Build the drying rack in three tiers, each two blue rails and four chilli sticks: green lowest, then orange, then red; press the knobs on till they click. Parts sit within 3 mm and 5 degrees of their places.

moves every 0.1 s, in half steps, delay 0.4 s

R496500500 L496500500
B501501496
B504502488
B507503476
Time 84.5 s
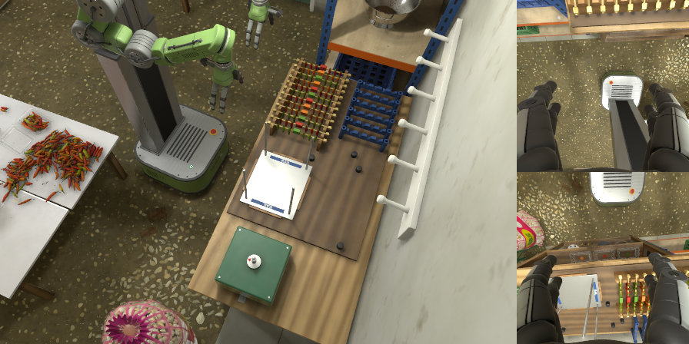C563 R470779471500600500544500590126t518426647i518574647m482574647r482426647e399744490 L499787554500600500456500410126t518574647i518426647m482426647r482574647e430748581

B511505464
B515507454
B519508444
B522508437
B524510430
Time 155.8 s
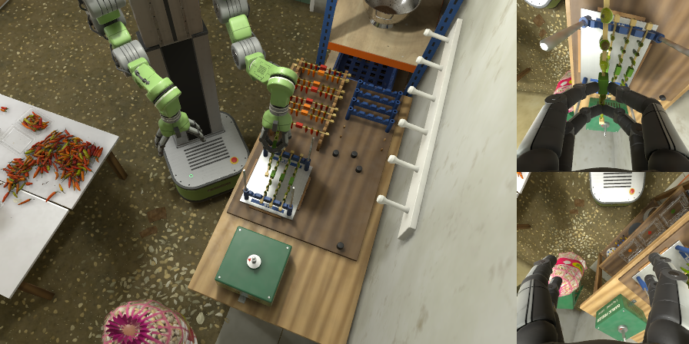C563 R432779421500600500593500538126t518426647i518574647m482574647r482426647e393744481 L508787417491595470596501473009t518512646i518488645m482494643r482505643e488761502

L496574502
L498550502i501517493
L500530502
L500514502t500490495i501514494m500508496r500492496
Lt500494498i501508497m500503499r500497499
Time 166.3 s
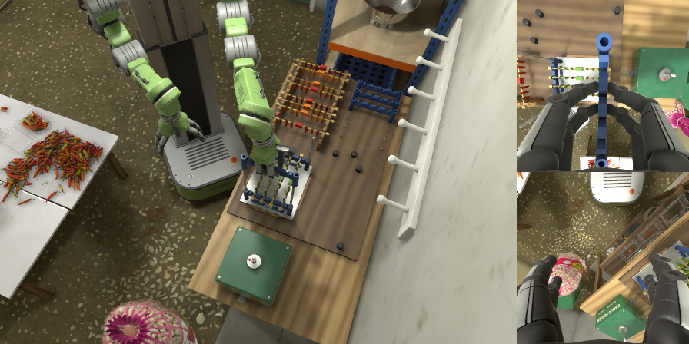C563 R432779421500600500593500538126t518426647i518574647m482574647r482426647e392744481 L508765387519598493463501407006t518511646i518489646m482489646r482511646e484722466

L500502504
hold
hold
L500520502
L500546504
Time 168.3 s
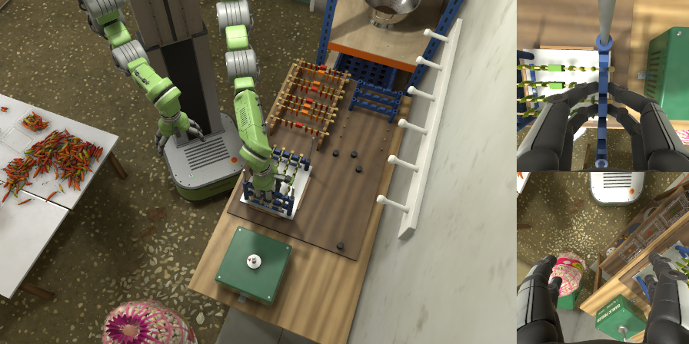C563 R432779421500600500593500538126t518426647i518574647m482574647r482426647e392744481 L508805386519598493463500407006t518511646i518489646m482489646r482511646e484738467

hold
L500498504
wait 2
Lt500486494i500519491m500518492r500482492
L500496504t500495498i500507498m500506498r500494498
Lt500501500i500499500m500499500r500501500
L500490502t500501500i500499500m500499500r500501500
L500472502t500502500i500499500m500499500r500501500
L500452504t500502499i500498499m500498499r500502499
L504446512t500503499i500497499m500497499r500503499
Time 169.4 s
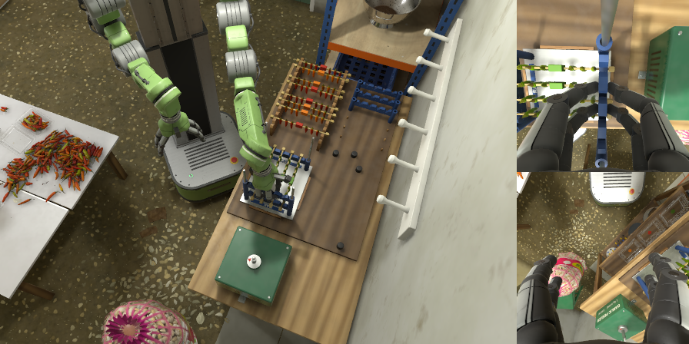C563 R432779421500600500593500538126t518426647i518574647m482574647r482426647e392744481 L508805386519598492463500407007t518512647i518488647m482488646r482512646e484739467

L511450522t500502500
L527448545t500502500i500498500m500498500r500502500
L542442567m500499501r500501501
L554440584t500501500
L561440590
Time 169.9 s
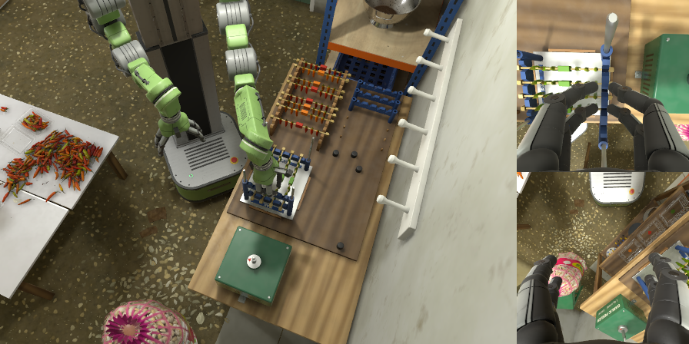C563 R432779421500600500593500538126t518426647i518574647m482574647r482426647e392744481 L509795387519598492463500407014t518515646i518485646m482485646r482515646e484738468

L567444594
L571452594
L575464592
L579474594
L583488593
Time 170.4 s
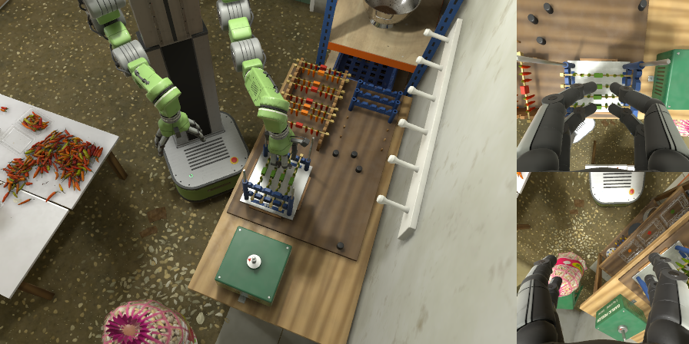C563 R432779421500600501593500538126t518426647i518574647m482574647r482426647e392744481 L520781404519598491462499407017t518517646i518484646m482483647r482517647e488741481

L587498591
L589510589
L590520585
L592528581
L590534579
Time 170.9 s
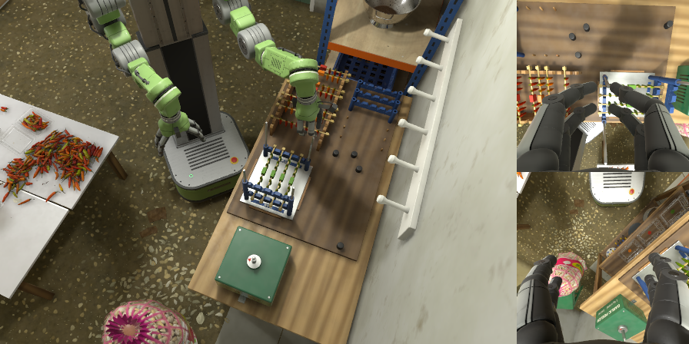C563 R432779421500600501593500538126t518426647i518574647m482574647r482426647e393744481 L541772429519598491462499407017t518517646i518484646m482483647r482517647e495741496

L588540577
L588542575
L588546573
L586548571
L586550569
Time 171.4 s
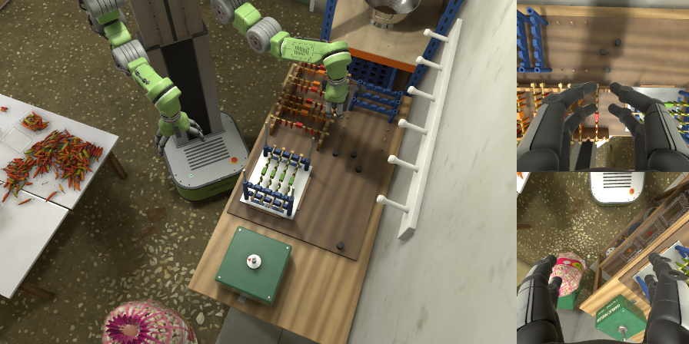C563 R432779421500600500593500538126t518426647i518574647m482574647r482426647e393744481 L567779451519598492462500407017t518517646i518484646m482483647r482517647e503744506

L586552567
L584554567
L584554567
L578552560
L566548552
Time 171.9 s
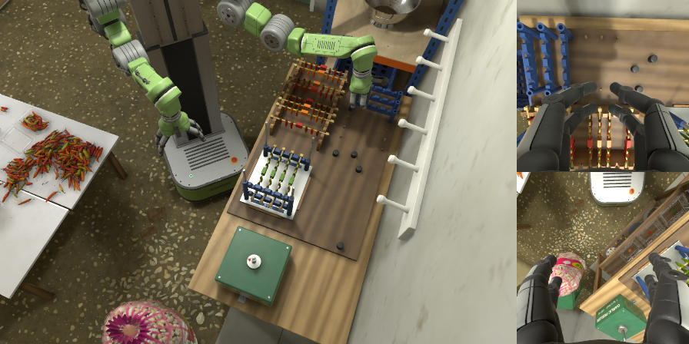C563 R432779421500600500593500538126t518426647i518574647m482574647r482426647e393744481 L594793472518598492463500407017t518517646i518484646m482483647r482517647e514747512

L543540535
L520528517
L504514504
hold
hold
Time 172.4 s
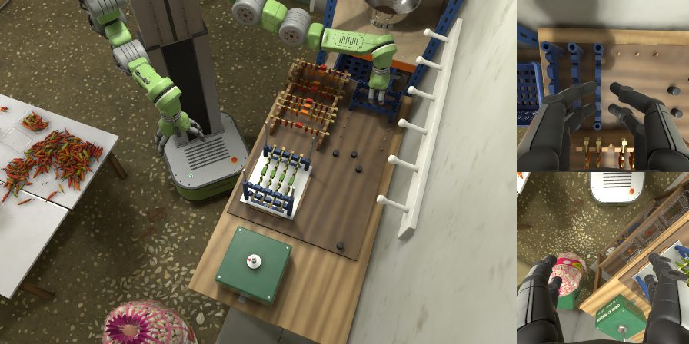C563 R432779421500600500593500538126t518426647i518574647m482574647r482426647e393744481 L614807487518598492463500407017t518517646i518484646m482483647r482517647e529745517

hold
hold
hold
L496498500
hold
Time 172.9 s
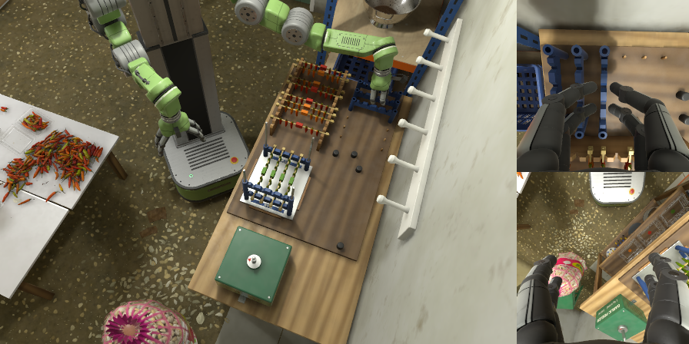C563 R432779421500600500593500538126t518426647i518574647m482574647r482426647e392744481 L617811489519598492463500407017t518517646i518484646m482483647r482517647e531745517

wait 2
L496514500
L496532500
L496544500
L498544502
L498540502
L498530502
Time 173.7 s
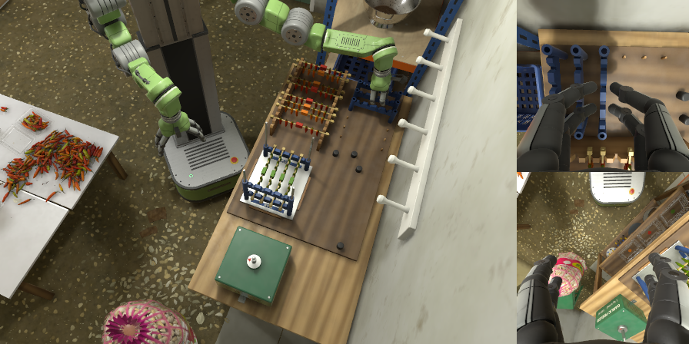C563 R432779421500600500593500538126t518426647i518574647m482574647r482426647e393744481 L617813489519598492463500407017t518517646i518484646m482483647r482517647e531745517

L496516500
hold
hold
L498496502
Lt500498500i500502500m500503500r500497500
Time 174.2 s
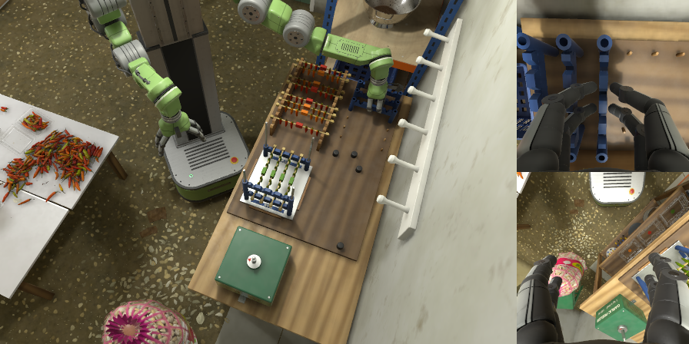C563 R432779421500600500593500538126t518426647i518574647m482574647r482426647e393744481 L617823489519598492463500407017t518517646i518484646m482483647r482517647e533747516

Lt500496500i500504500m500505500r500495500
Lt500496500m500505500r500495500
Lt500496500i500504500m500505500r500495500
Lt500496501i500504501m500501500r500499500
Lt500498499i500504499m500506498r500495498
Lt500491496i500514494m500516493r500484493
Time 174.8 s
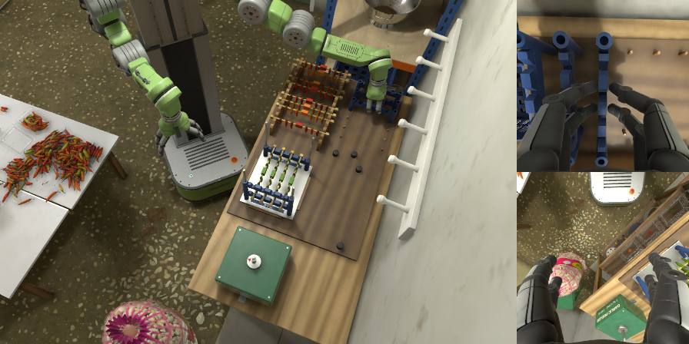C563 R432779421500600500593500538126t518426647i518574647m482574647r482426647e393744481 L617825489519598492463500407014t518515646i518485646m482486647r482514647e533747516

Lt500485491i500523487m500525487r500475487
L498494502t500483491i500524487m500526486r500474486
L498472502
L494448498
L480424487
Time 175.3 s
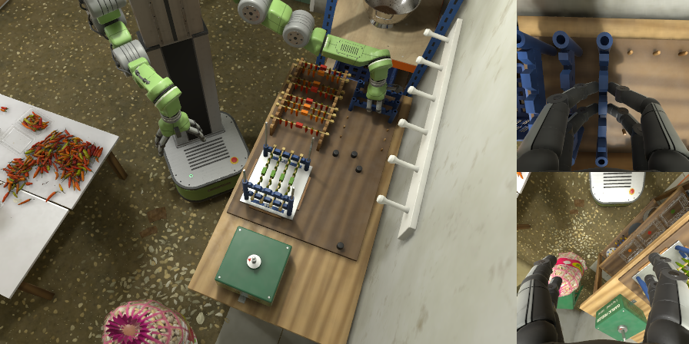C563 R432779421500600500593500538126t518426647i518574647m482574647r482426647e393744481 L617825489519598492463500407007t518512646i518489646m482489647r482512647e533747516

L463408477
L443410462
L425422450
L416436443
L410444439
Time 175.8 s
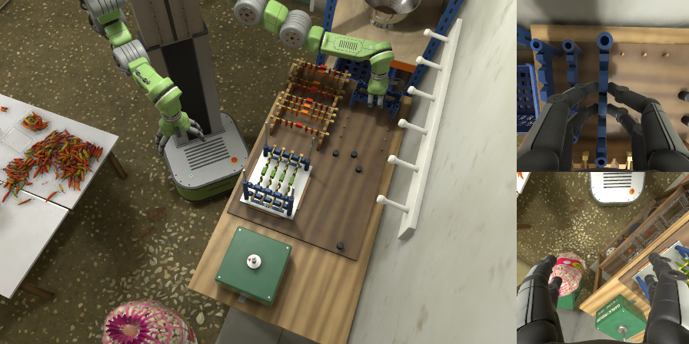C563 R432779421500600500593500538126t518426647i518574647m482574647r482426647e393744481 L616815488519598492463500407006t518511646i518489646m482489646r482511646e530747517

L406448439
L406450441
L404452443
L402452445
L402454445
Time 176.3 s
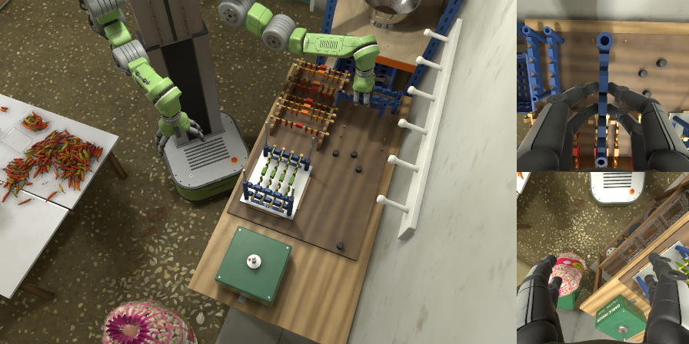C563 R432779421500600500593500538126t518426647i518574647m482574647r482426647e393744481 L594794473520598492463500407006t518511646i518489646m482489646r482511646e516749514

L400454445
L400454447
L400452447
L400452447
L402454447
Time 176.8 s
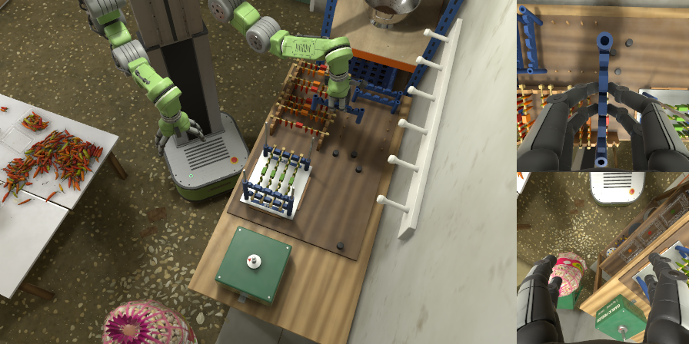C563 R432779421500600500593500538126t518426647i518574647m482574647r482426647e393744481 L568781458520598492463500407006t518511646i518489646m482489646r482511646e502748511

L403456449
L409458451
Re500502498 L429468462e478466483
L453480477
L474492489
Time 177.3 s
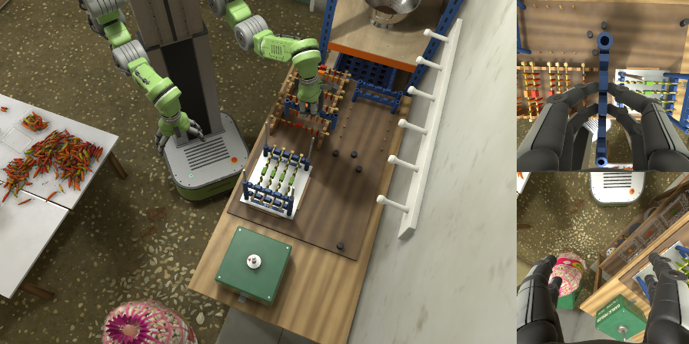C563 R432779421500600500593500538126t518426647i518574647m482574647r482426647e393744481 L541769444520598492463500407006t518511646i518489646m482489646r482511646e492743507

hold
hold
L500498502
L498498500
L496502490
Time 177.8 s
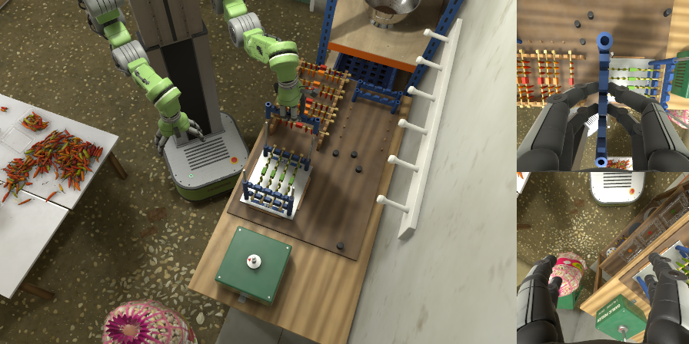C563 R432779421500600500593500538126t518426647i518574647m482574647r482426647e393744481 L527763436520598493463500407006t518511646i518489646m482489646r482511646e487736504

L493506482502500502500
L495510482
L496512488
L498512496
L498510502
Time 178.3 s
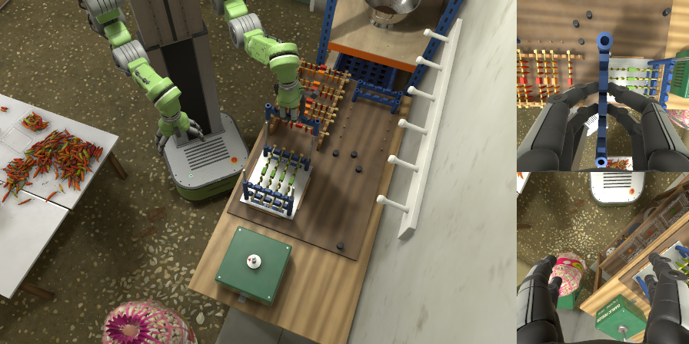C563 R432779421500600500593500538126t518426647i518574647m482574647r482426647e393744481 L527764434519598493463500407006t518511646i518489646m482489646r482511646e487736503

L498508504
hold
hold
L500498502
hold
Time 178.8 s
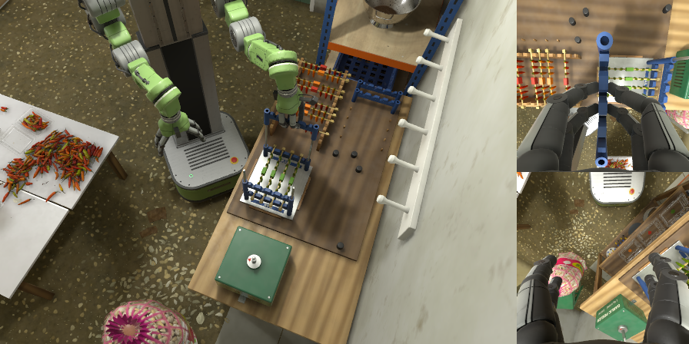C563 R432779421500600500593500538126t518426647i518574647m482574647r482426647e393744481 L526767432518598494463501407006t518511646i518489646m482489646r482511646e488738501

hold
hold
L500496504
L500498504
hold
hold
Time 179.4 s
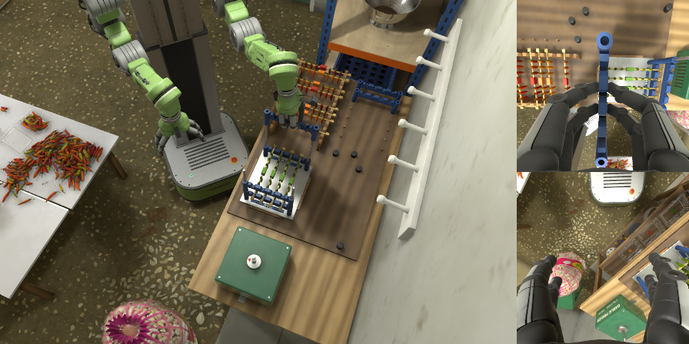C563 R432779421500600500593500538126t518426647i518574647m482574647r482426647e393744481 L527768432518598493463501407006t518511646i518489646m482489646r482511646e488738501

hold
L498520502
L498546502
L500572504
L500588502
L500596502e496564512
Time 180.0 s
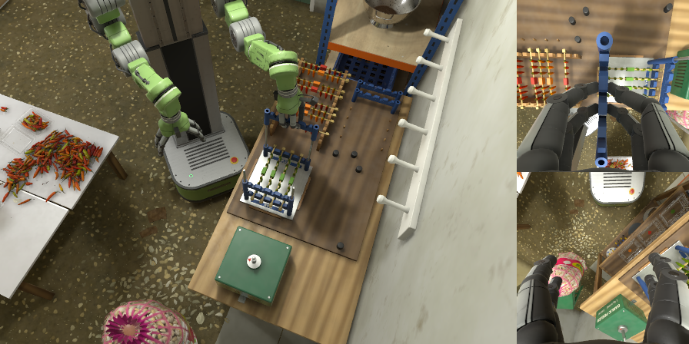C563 R432779421500600500593500538126t518426647i518574647m482574647r482426647e393744481 L527768432518598493463501407006t518511646i518489646m482489646r482511646e488738501

L500592502
L500576504
L500556502
L500538504
L500524502
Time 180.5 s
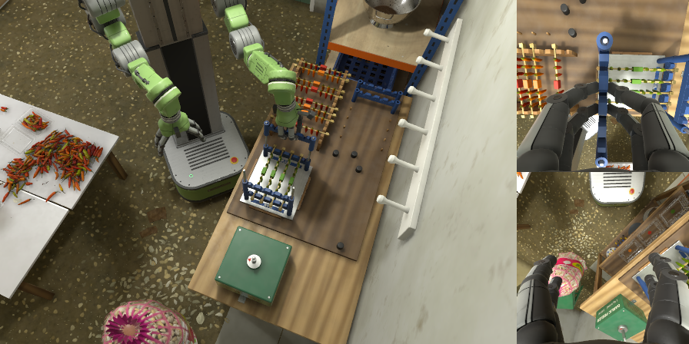C563 R432779421500600500593500538126t518426647i518574647m482574647r482426647e393745481 L527787432518598494463501407006t518511646i518489646m482489646r482511646e486751503

L500520502
L500518502
L500510502
hold
hold
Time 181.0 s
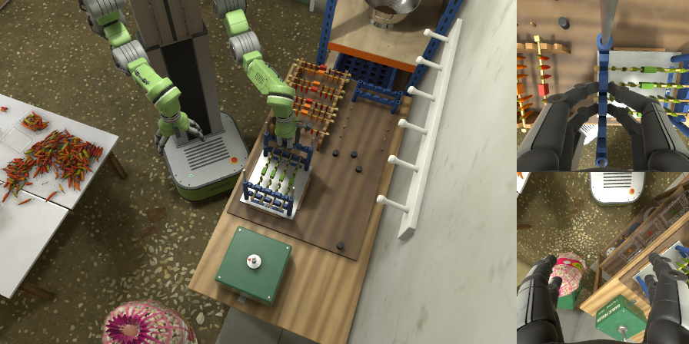C563 R432779421500600500593500538126t518426647i518574647m482574647r482426647e393744481 L527802432518598494463501407006t518511646i518489646m482489646r482511646e486758506

Lt500492497i500513495m500513495r500487495
L500498502t500499500i500501500m500501500r500499500
L500496502t500501500i500499500m500499500r500501500
L500492502t500501500i500499500m500499500r500501500
L500472502t500502499i500498499m500498499r500501499
L500450504500496500500r500501499
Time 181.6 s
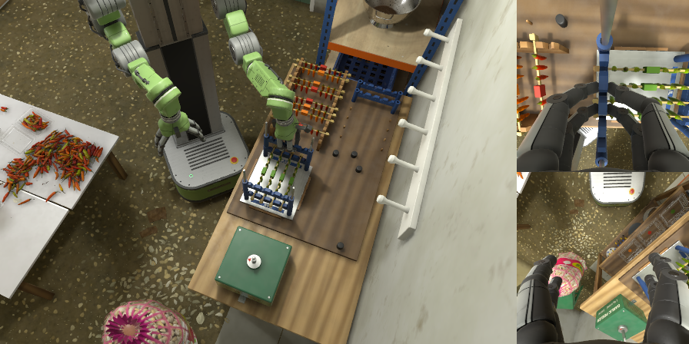C563 R432779421500600500593500538126t518426647i518574647m482574647r482426647e393744481 L527805432518598493463501407007t518512646i518489646m482489647r482512647e485759506

L502450512502480502500
L507462522502460506500i500499500m500498500r500502500
L513474534502440510500t500501501i500499501
L517484545500424514500i500499501
L518492551498416514500i500499501
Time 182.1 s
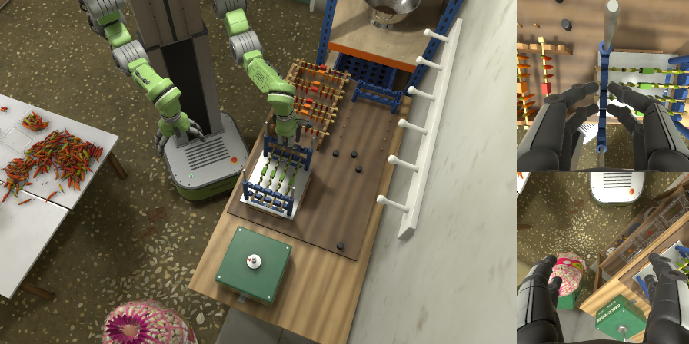C563 R432779421500600500593500538126t518426647i518574647m482574647r482426647e393744481 L527798433518598494466501406012t518515645i518486646m482486646r482514646e486757505

L520498553498416514500i500499500
L520502553496416514500
L518506553494416512500t500501500
L518512551492418510500
L518516551490416510500
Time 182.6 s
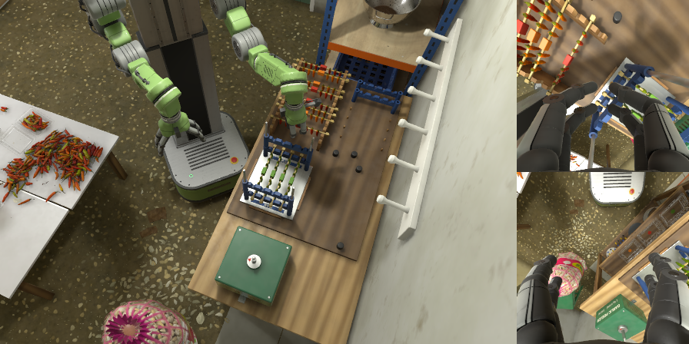C563 R432779421500600500593500538126t518426647i518574647m482574647r482426647e393744481 L531793444508600502530500404015t518516646i518484647m482484646r482516646e489754506

L519518549488416508500
L519520547488416504500
L519522547486416502500
L517524549486416500500
L517524547488416498500
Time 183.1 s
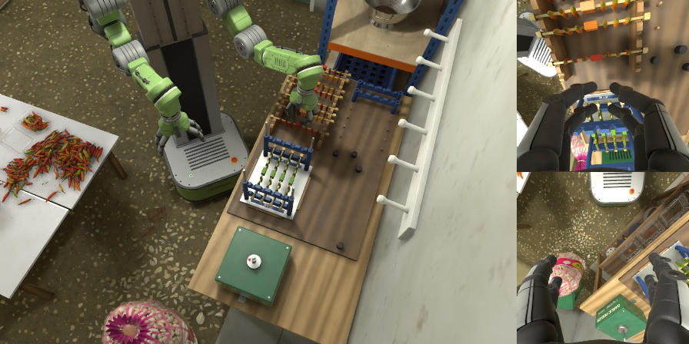C563 R432779421500600500593500538126t518426647i518574647m482574647r482426647e393744481 L536796457497600495589500455017t518517646i518484646m482484646r482516646e491760514

L517524545486416496500
L517524545486416494500
L515526544488416492500
L513526542490416490500
L511526536492422490500
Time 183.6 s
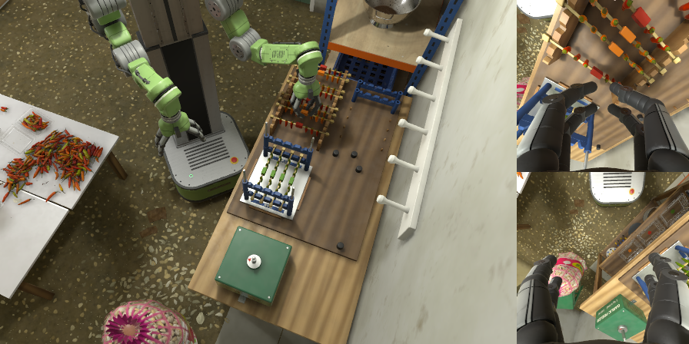C563 R432779421500600500593500538126t518426647i518574647m482574647r482426647e393744481 L542802469506598483594500533017t518517646i518484646m482484646r482516646e486773524

L509526526496442492500
L504524514498466494500
L500516508498484498500
L500506504
L500500502
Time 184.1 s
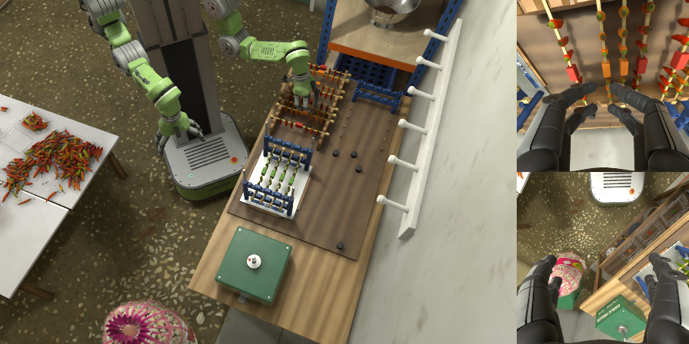C563 R432779421500600500593500538126t518426647i518574647m482574647r482426647e393744481 L547810480527595486547500588017t518517646i518484646m482484646r482516646e475778534

hold
hold
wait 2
L498500500
hold
hold
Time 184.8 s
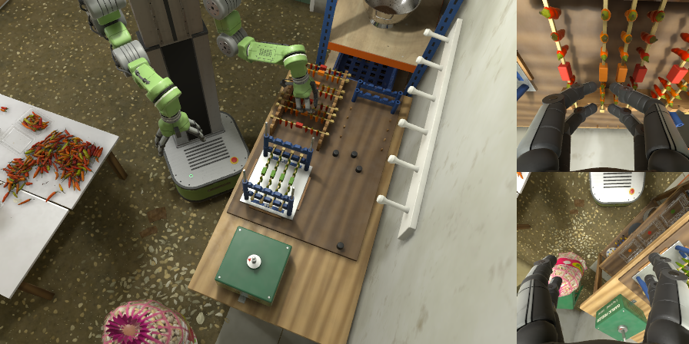C563 R432779421500600500593500538126t518426647i518574647m482574647r482426647e393744481 L548813481530595488537500593017t518517646i518484646m482484646r482516646e473779535

hold
L498516502
L496534502
L498536502
L498530502
L498518502
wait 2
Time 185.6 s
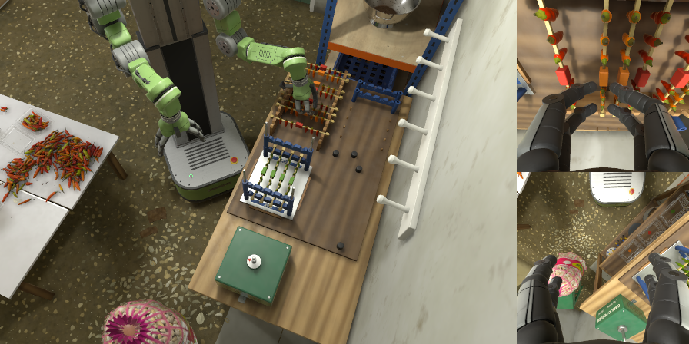C563 R432779421500600500593500538126t518426647i518574647m482574647r482426647e393744481 L547815481530595488537500593017t518517646i518484646m482484646r482516646e472779536

hold
hold
Lt500496500i500504500m500504500r500496500
hold
Lt500496500i500504500m500504500r500496500
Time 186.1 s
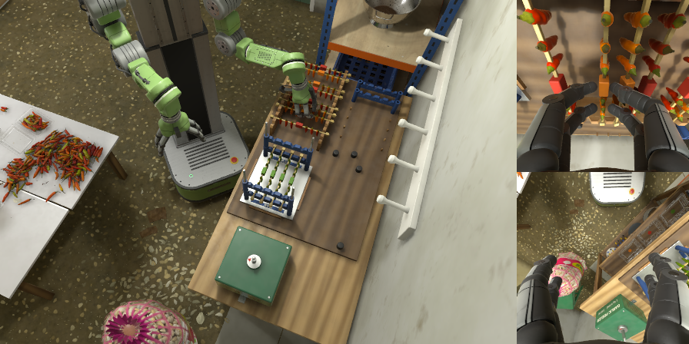C563 R432779421500600500593500538126t518426647i518574647m482574647r482426647e393744481 L547821481530595488537500593016t518516646i518484646m482484646r482516646e471779537

Lt500498499i500504499m500503499r500497499
Lt500493497i500511495m500509496r500491496
Lt500488494i500518491m500516492r500484492
L500492502t500488494i500519491r500485493
L500478502t500487494i500519492m500512494r500488494
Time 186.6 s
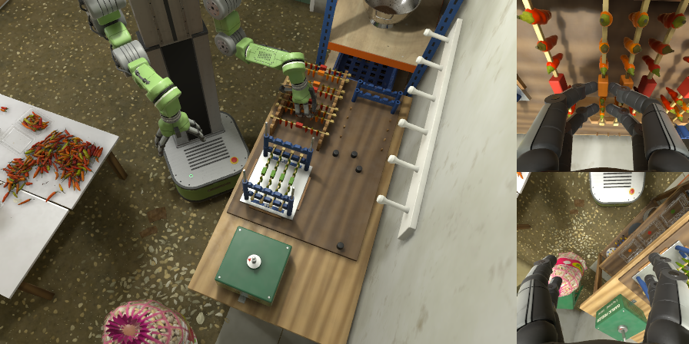C563 R432779421500600500593500538126t518426647i518574647m482574647r482426647e393744481 L547821481530595488537500593012t518514647i518486647m482487646r482513646e471779537

L498468502
L498466502
L498474500
hold
hold
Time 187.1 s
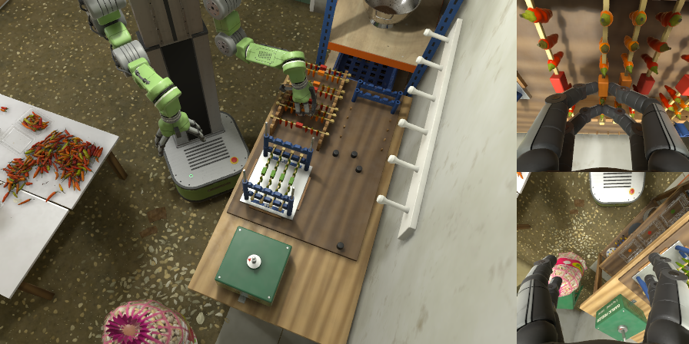C563 R432779421500600500593500538126t518426647i518574647m482574647r482426647e393744481 L548819481530595488537500593008t518512646i518488646m482494643r482505643e471779537

hold
L498472500500502500500
L496442498500508500500
L488414490500526500500
L479396479500542500500
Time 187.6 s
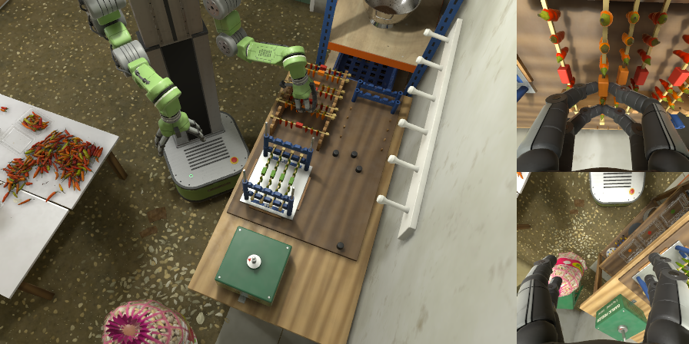C563 R432779421500600500593500538126t518426647i518574647m482574647r482426647e393744481 L547814481530595488537500593008t518512646i518488646m482494643r482505643e472779536

L465394463502552500500
L456400447502554500500
L446414430500554500500
L440430418500556502500
L443446408500556502500
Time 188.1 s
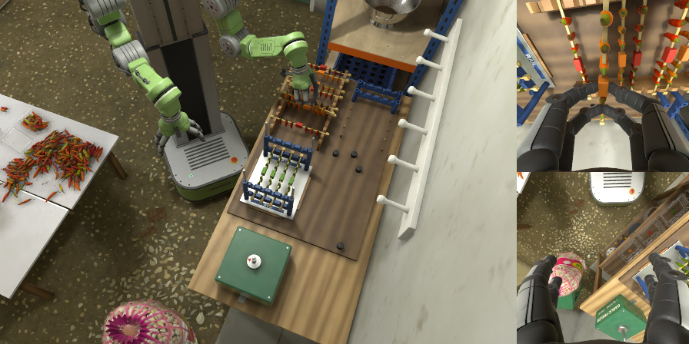C563 R432779421500600500593500538126t518426647i518574647m482574647r482426647e393744481 L545797479528594482553500585008t518512646i518488646m482494643r482505643e476777532

L447458400498554502500
L457474391498554500500
L469490383498554500500
L484510381500556500500
L496524380498556500500
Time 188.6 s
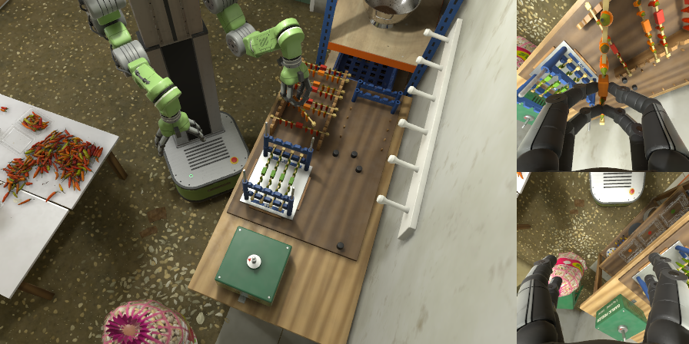C563 R432779421500600500593500538126t518426647i518574647m482574647r482426647e393744481 L532777461517595473586499552008t518512646i518488646m482494643r482505643e483765522

L506534382498554502500
L511540388498552500500
L515544400496544500500
L515546416496534500500
L509546450496518500500
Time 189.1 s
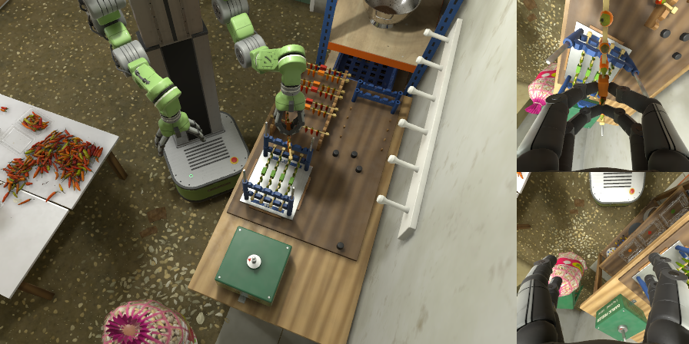C563 R432779421500600500593500538126t518426647i518574647m482574647r482426647e393745481 L523775430501595469600499503008t518512646i518488646m482494643r482505643e492760501

L505548480
L502554496
L500556502
L498546502
L498530502
